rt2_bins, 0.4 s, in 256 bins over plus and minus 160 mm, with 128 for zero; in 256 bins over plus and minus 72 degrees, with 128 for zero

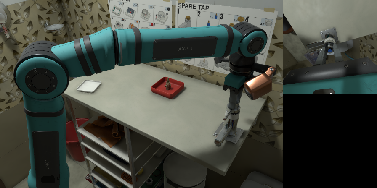R 427 -571 140, 0 0 -100, 92 -38 0, 23. Camera -261 -525 629, 76 32 -56, 34 -94 -7

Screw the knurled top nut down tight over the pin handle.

0 128 129 128 128 128 48 254
